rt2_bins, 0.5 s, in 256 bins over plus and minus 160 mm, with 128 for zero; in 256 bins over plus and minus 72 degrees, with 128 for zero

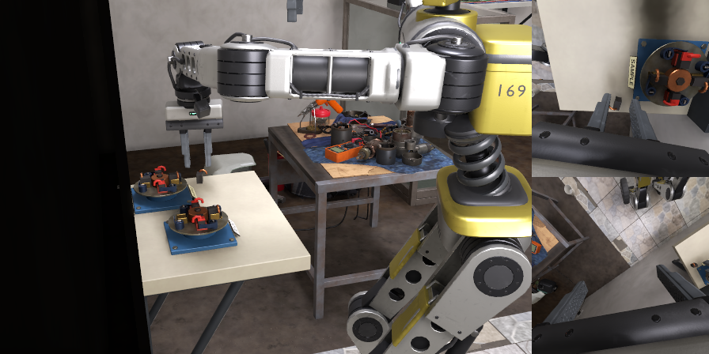R 345 -314 306, 0 0 -100, 0 100 0, 110. L 502 18 59, -1 0 -100, 97 24 -1, 31. Base. Camera 168 1118 511, 16 -90 -40, -99 -17 -1

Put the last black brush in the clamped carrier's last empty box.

0 128 128 128 128 128 128 0 131 116 118 128 127 126 184 128 128 128
